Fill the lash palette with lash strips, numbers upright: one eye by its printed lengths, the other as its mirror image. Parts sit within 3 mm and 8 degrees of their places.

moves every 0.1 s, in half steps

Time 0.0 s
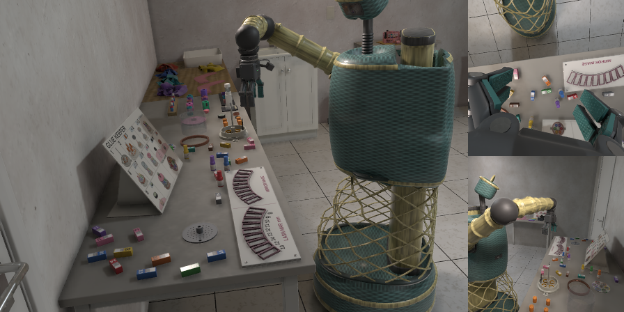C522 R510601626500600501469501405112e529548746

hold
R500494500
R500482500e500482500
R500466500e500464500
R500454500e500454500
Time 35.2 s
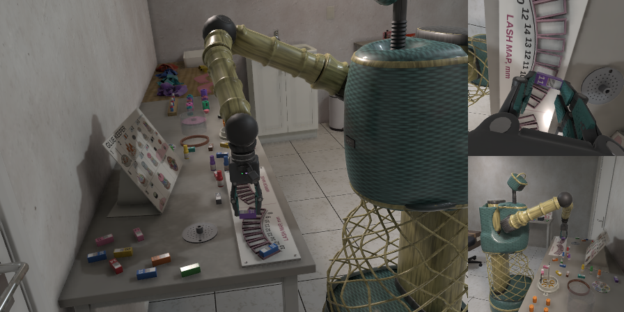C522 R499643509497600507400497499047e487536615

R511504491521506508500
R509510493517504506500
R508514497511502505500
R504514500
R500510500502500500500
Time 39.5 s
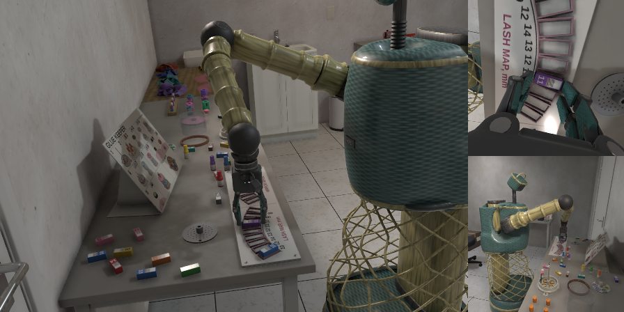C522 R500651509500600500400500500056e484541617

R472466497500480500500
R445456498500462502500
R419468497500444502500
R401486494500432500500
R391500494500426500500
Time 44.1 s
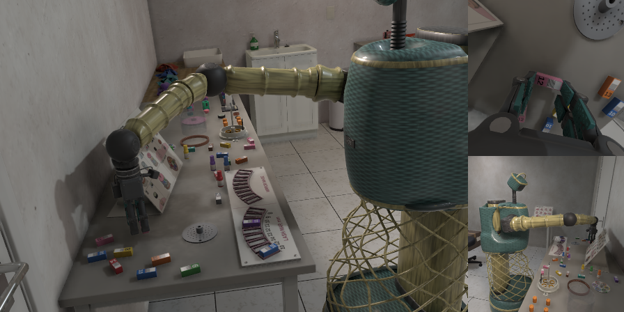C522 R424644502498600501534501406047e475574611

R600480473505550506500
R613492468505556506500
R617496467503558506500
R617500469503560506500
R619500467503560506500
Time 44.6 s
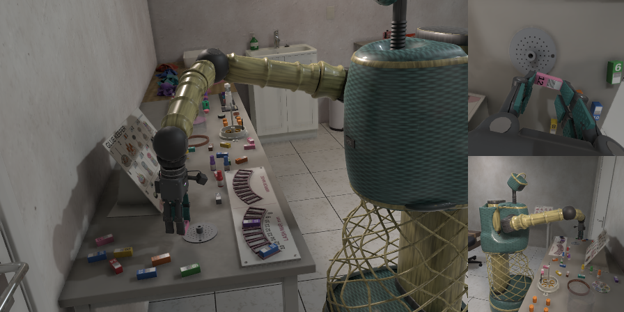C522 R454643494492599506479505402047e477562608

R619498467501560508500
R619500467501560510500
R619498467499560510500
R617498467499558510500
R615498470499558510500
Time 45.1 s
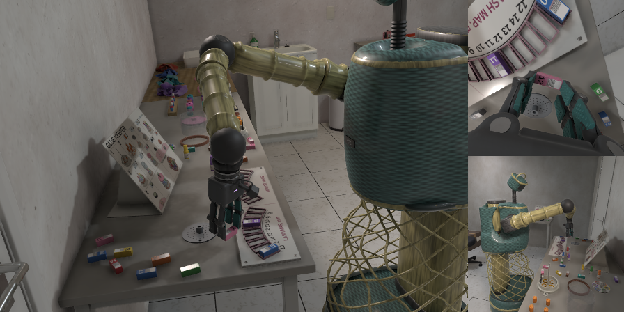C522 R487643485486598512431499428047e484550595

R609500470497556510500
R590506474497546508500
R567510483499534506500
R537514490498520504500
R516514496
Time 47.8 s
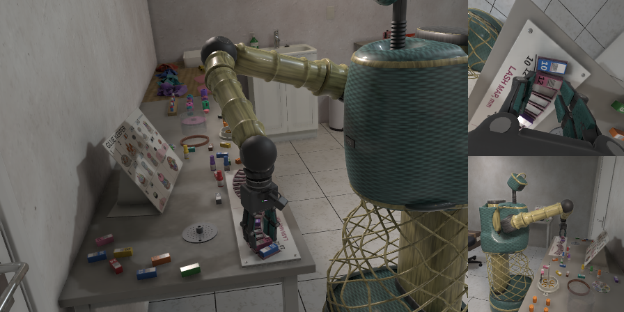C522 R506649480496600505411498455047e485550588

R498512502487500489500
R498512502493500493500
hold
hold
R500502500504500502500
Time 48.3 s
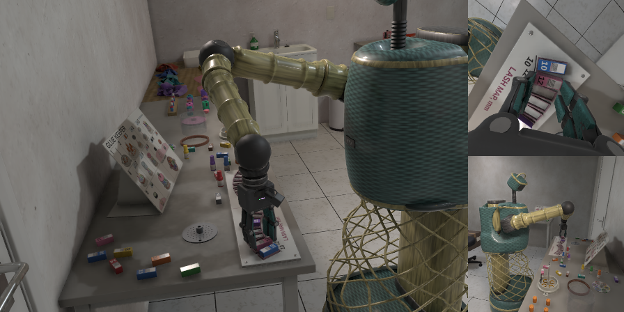C522 R506650480500600500411500455047e483554594

R500496500506500503500
R502492498509500509500
R504488496514502515500
R504488496516502518500
R504488496516502518500
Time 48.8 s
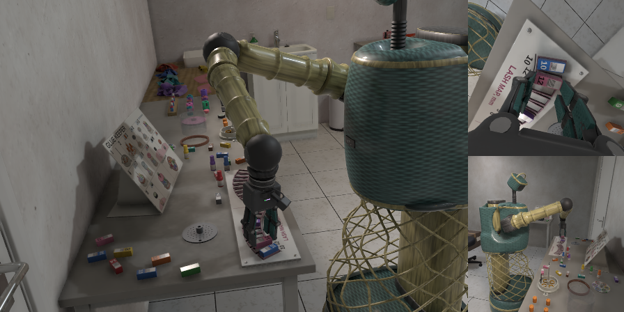C522 R506647480488599511411494455047e488547586

R502492498511502513500
R500496498507502507500
R500498500
hold
hold
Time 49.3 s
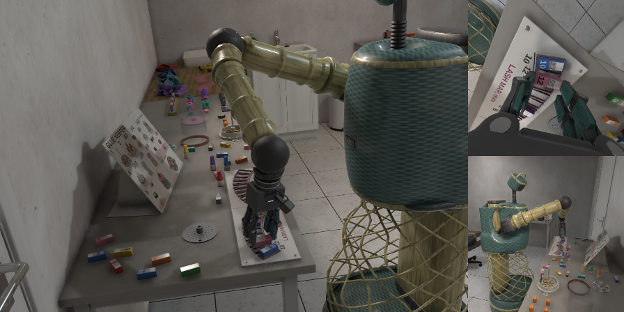C522 R506646480484597515411492456047e491544580

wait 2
R500502500
R500504500
R500506500
R502508500500498500500
R502508500
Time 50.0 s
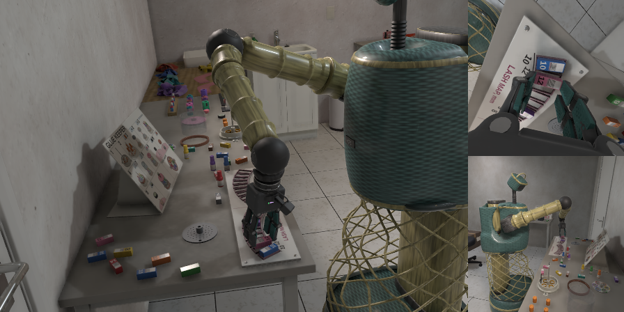C522 R506648480484597515411492455047e491544580

R502504500
R502502500
R506500499
R508502499
R506502497
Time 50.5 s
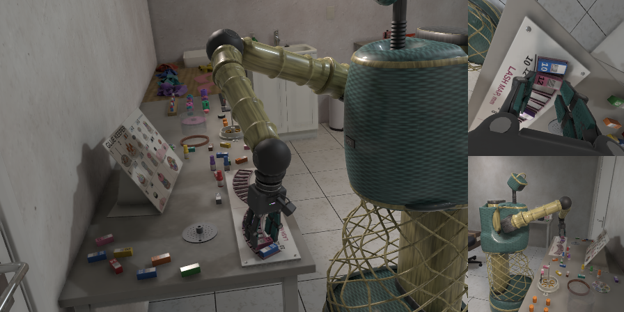C522 R507648480483597515411492455047e491544579

R504504498498500496500
R502508500493500491500
R500510502489500487500
R498512502486500485500
R498512502486500485500
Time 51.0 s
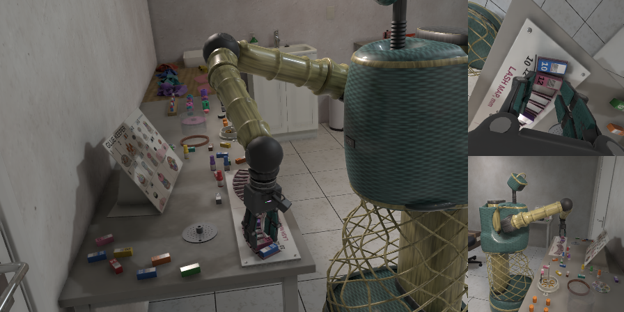C522 R506649480491599508411496455047e487548586

R496514502486500485500
R498514502489500487500
hold
R500510500
hold
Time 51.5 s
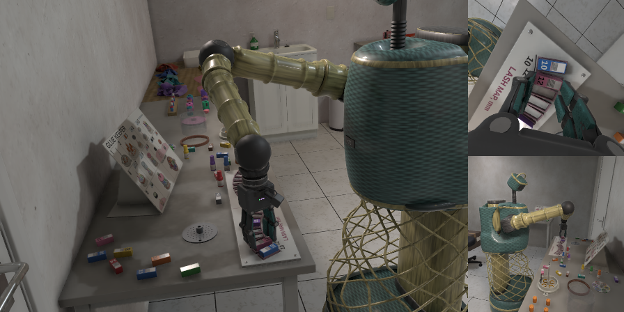C522 R505650481500600500410500456047e483553593

hold
R502502498
R502496498504500502500
R502490496509500509500
R502488496514500515500
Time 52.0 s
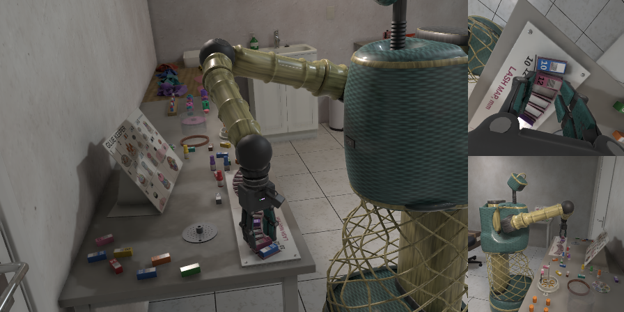C522 R506649480497600503410499456047e484551591

R504488496516500518500
R504488496516502518500
R502492498511502513500
R500496500507500507500
R500498500
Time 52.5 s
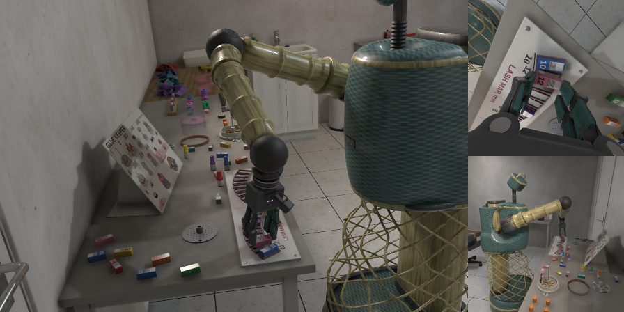C522 R506647480484598515411492456047e491544581

hold
hold
hold
hold
R500504500
R500506500
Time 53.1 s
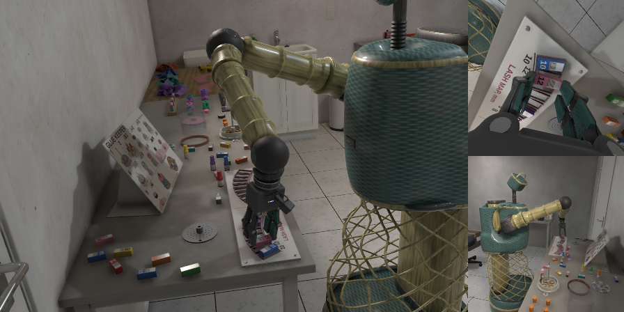C522 R506647480484598515411492456047e491544580

R500508500
R502508500
R502506500
R502504500
R504502500
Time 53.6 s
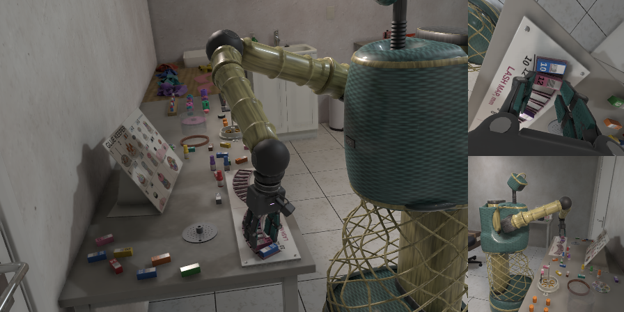C522 R506649480484598515411492456047e491545580

R506502497
R506502497
R506502497
R504504498495500494500
R502508500491500489500
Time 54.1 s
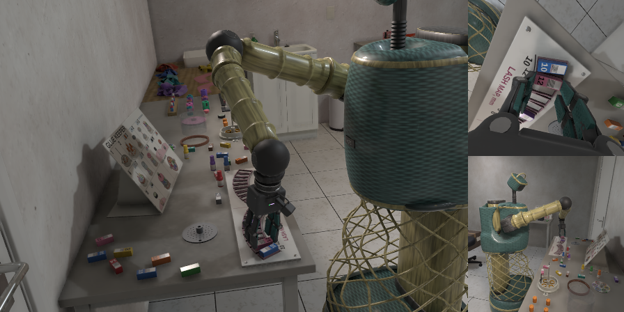C522 R507649480485598514411493455047e490545580

R498510502486500485500
R498510502484500484500
R498508500486500483500
R498508502486500485500
R500506500491500491500
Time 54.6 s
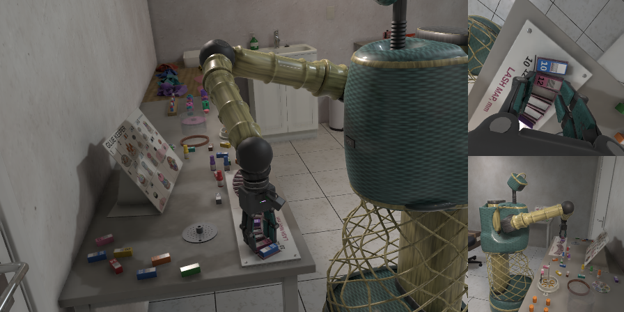C522 R505651481499600501410500456047e484553592

R500502500496500496500
hold
hold
R500500500
hold
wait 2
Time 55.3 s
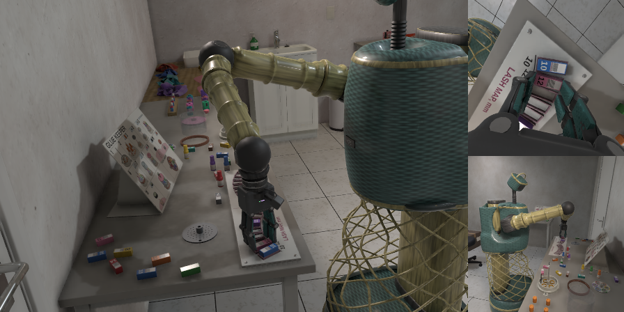C522 R505651481500600500410500456047e483554593

R500500500500500500510
R500500500500500500509
R502500498
hold
hold
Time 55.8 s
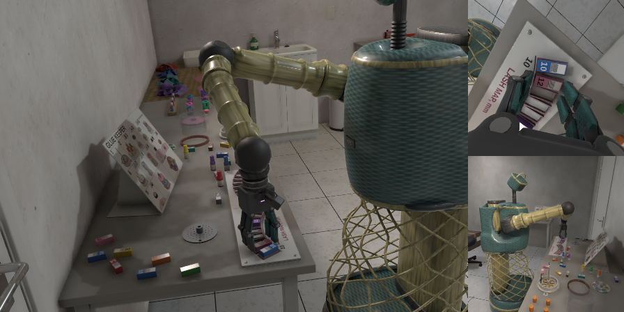C522 R506651480500600500410500456056e483554593

hold
R500498500
R498490500
R492480497500500500505
R471466491500504500500
R444456482500508500500
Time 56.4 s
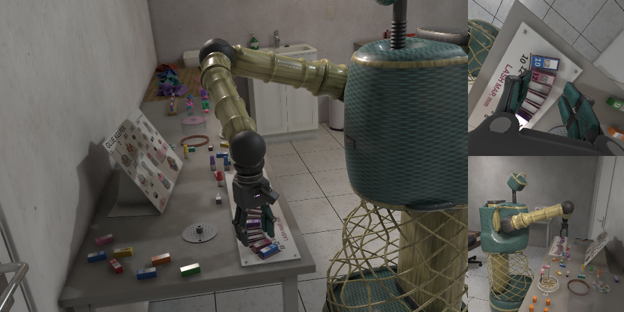C522 R501645479500600500409500458061e483552594

R414466471500510500500
R392486465500514500500
R379498461500516500500
R375502459500516502500
R377502459500516502500
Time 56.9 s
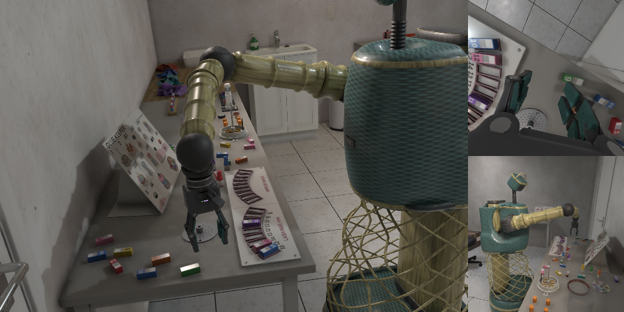C522 R470642469501600500405501470061e483558588

R375502459500516502500
R375502459500514502500
R379504461500514502500
R398506467498514504500
R421508474498510504500
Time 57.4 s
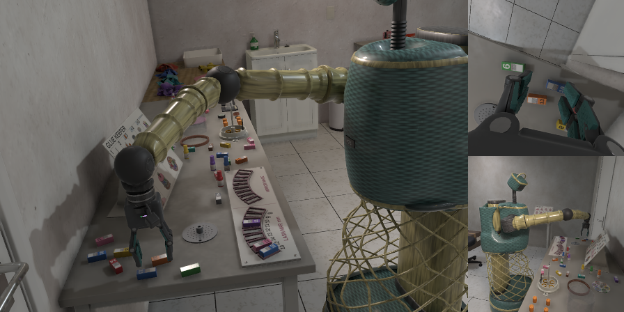C522 R440643459502600500401502483061e486570571

R452514483500506504500
R479518490
R494516497
hold
R500502500
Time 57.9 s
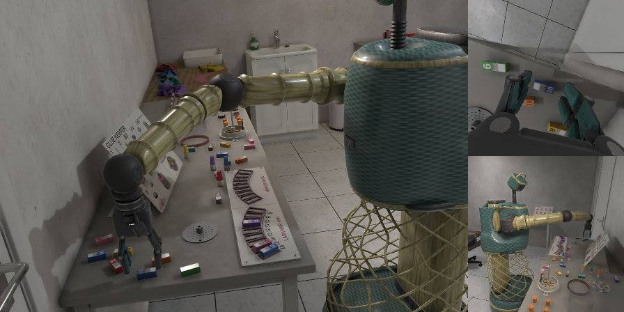C522 R435646457500600501401501485061e488575565

hold
hold
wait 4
R502498498
hold
hold
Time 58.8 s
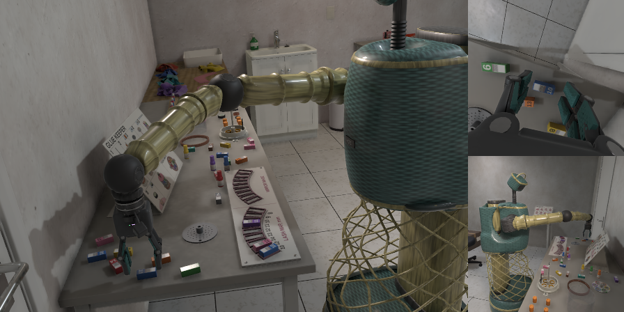C522 R435646457500600501401500485061e488575565

hold
R502506500
R504516500
R504528498
R504534498498498500500
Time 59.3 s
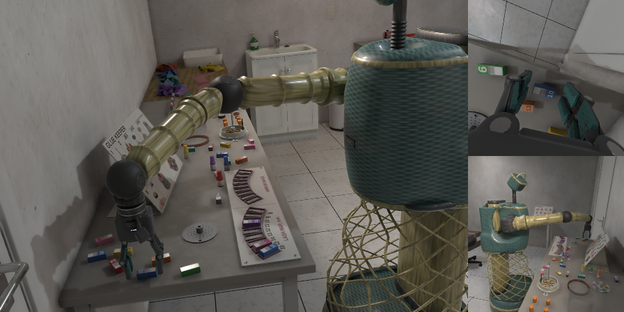C522 R436650457500600500401500485061e488577564

R504528498
R502516500
hold
hold
R500500500500500500482
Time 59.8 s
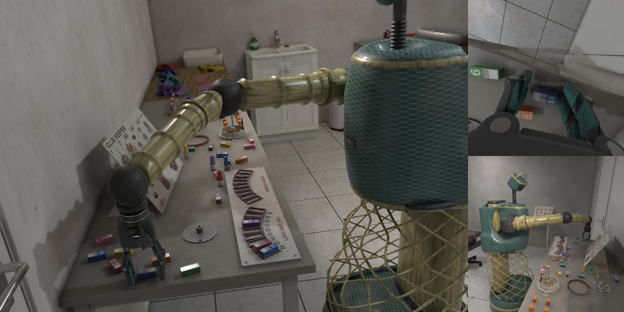C522 R436653456500600500401500484061e488579565

hold
hold
R500498500
hold
hold
R502490502
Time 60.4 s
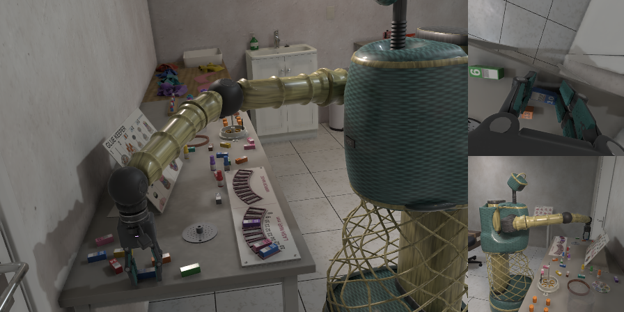C522 R436653456500600500401500484047e488579565

R504478504502496500500
R513456513502482500500
R527440523502466500500
R542440540504448500500
R558454550506432499500
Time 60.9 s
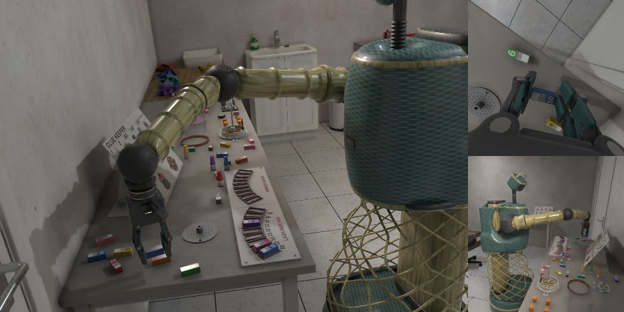C522 R443641463499600502411500454047e485570573

R566476555508422497500
R571490559508416495500
R569498561510416495500
R569500561509416493500e488482558
R571500561509414493500
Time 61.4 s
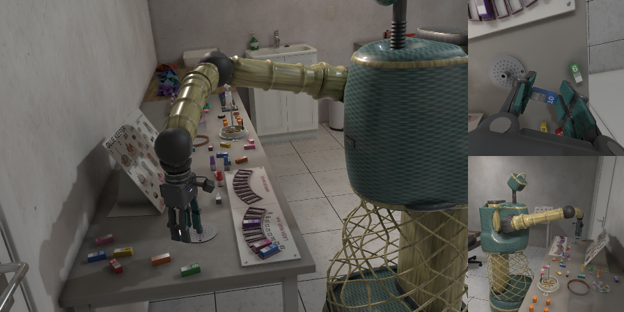C522 R462639479498600508470507405047e481562591

R571498561509414493500
R569500561509416491500
R569500561511416489500
R569500559511416489500
R571500559511416489500
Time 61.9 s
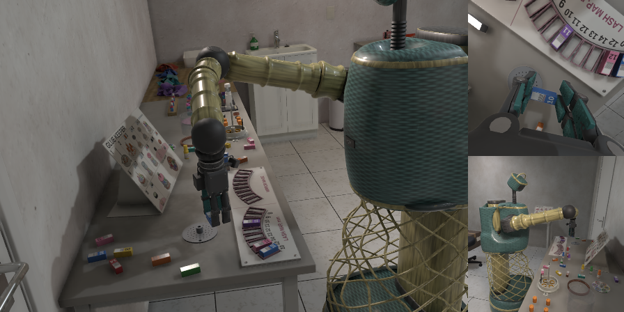C522 R480638496496599514547514413047e478560606

R571500561511416487500
R569502561510418485500
R567504559510420485500
R564508554510424485500
R553524543509438487500
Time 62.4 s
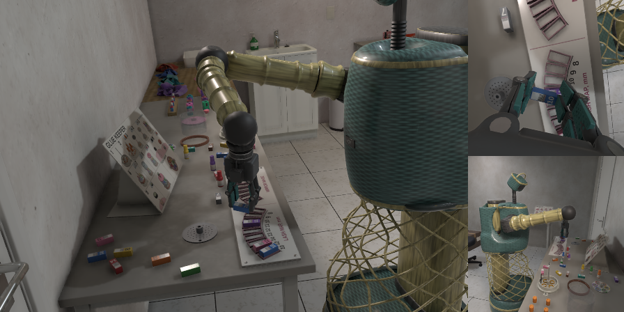C522 R498639511495598520595511469047e477561616

R538542532507454491500
R520540518503474494500
R509524507502490496500
R504512502
R502506500e498510498
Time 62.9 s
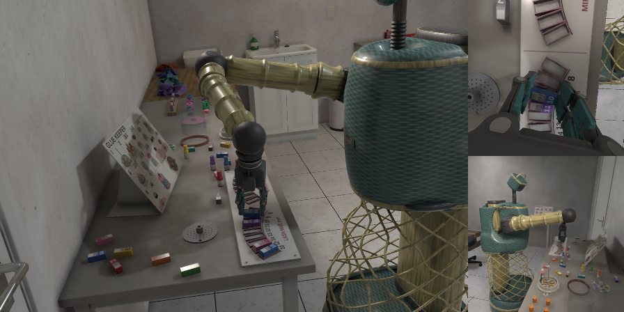C522 R502647515496597522599507486047e476565618

hold
hold
hold
R500500500
R498504500500500502500
R496506500
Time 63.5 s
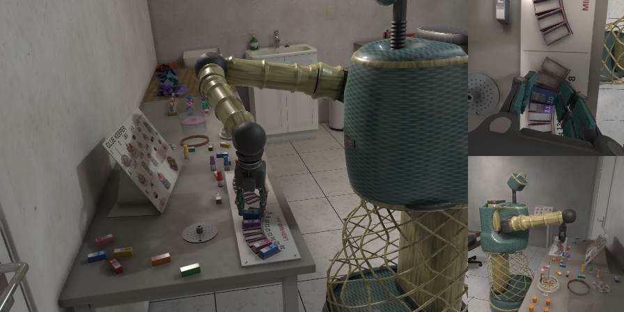C522 R501647515495597522599508486047e476566618

R498508500
R500508500
R502506500
R502504498
R504502496
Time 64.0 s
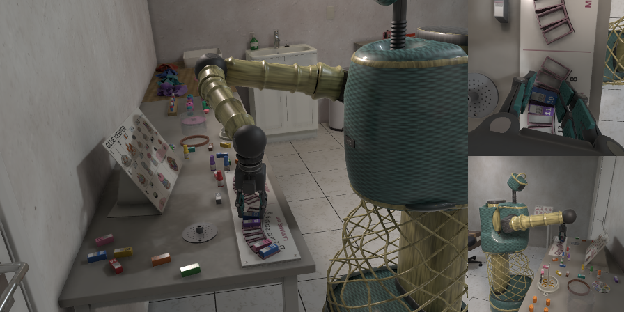C522 R501649515495597522599508486047e475567617

R504500496
R504500496
R502502498
R500504500494500499500
R498506502488498497500
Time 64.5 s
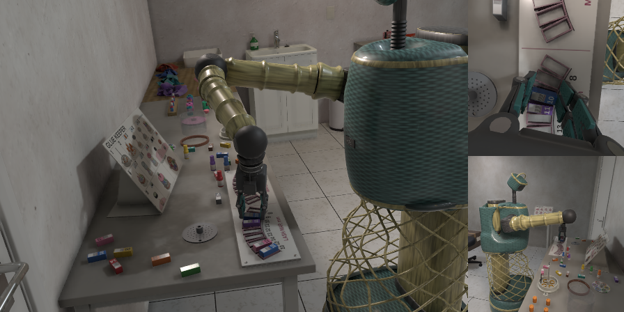C522 R502650514495598521599508486047e475567618

R498508504481498496500
R499508506479500496500
R499506506479500496500
R498506504481500496500
R498504504487500495500
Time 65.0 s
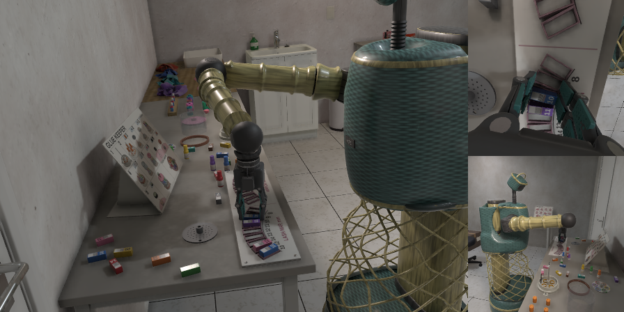C522 R501652516499600503599502486047e474573630

R500502502
hold
hold
R500502500500500500510
R500502500500500500509
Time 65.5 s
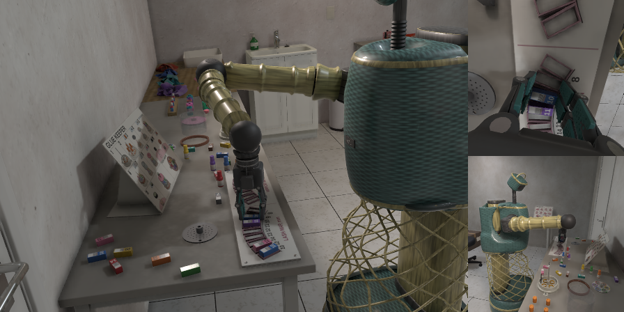C522 R501652516500600501599500486047e474574632

hold
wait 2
R500498500
hold
R498494498
R498488498500500500505
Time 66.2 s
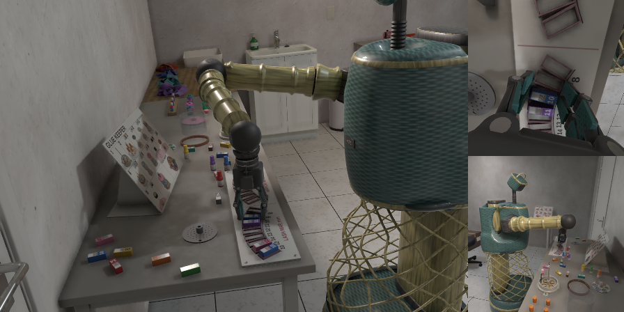C522 R501652516500600501599500486056e474574632

R487472491498504500500
R468452483498508502500e504482496
R445452472498514502500
R421468458498520504500
R404484450496524504500
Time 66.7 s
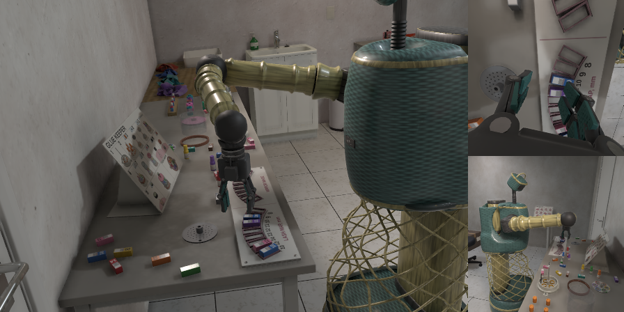C522 R489642510498600499597502476061e475570630

R398494445494526505500
R396500445494526505500e498512458
R394500445495526507500e497516454
R394502445495526507500
R396502445494528505500
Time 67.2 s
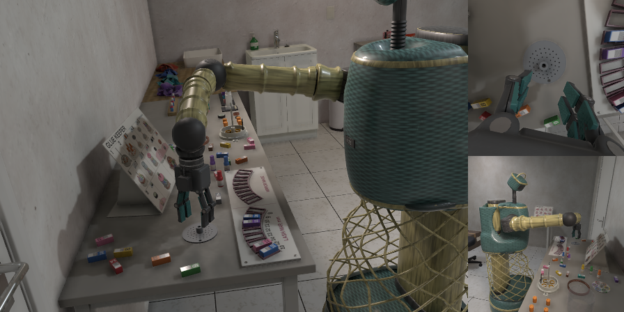C522 R461641495494600496588503453061e474572618

R393502443494528505500
R393500443493526507500
R396500445493526507500
R396502445492526505500
R396504445492526505500
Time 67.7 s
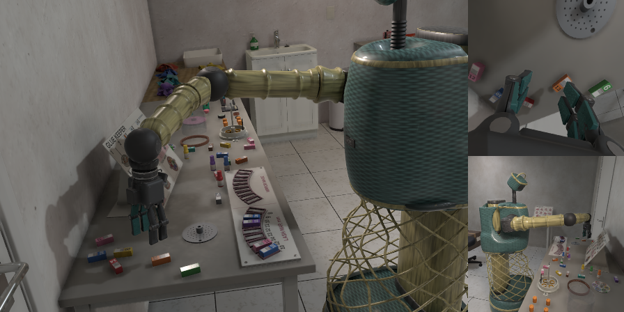C522 R432641479491599492573502432061e476576599

R398502447495526507500
R413504455495522507500
R434510465494518505500
R457514478496512504500
R479516488
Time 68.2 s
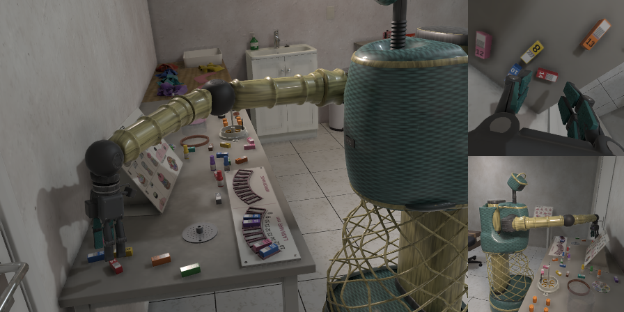C522 R411642469487599490560500420061e481582578

R493514495
R498510498
hold
hold
hold
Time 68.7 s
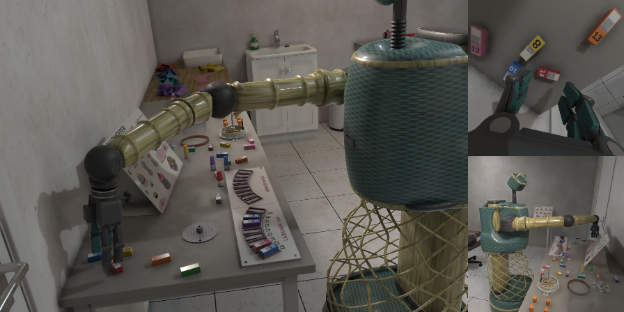C522 R410645468486599490559500420061e482583577

R500508500
R500518500
R500530500
R500536500
R500528498
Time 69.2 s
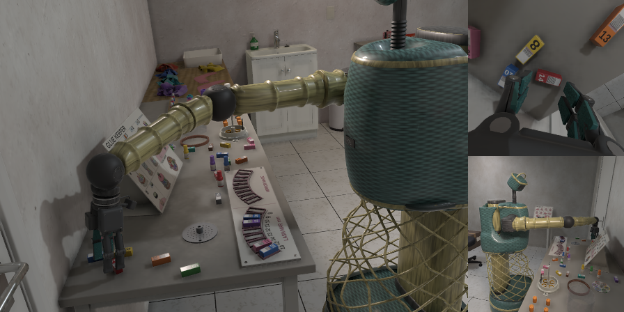C522 R410651468486599490559501420061e482587577

R500516498498498500500
hold
R500500502500500500500
hold
R502500500500500500482
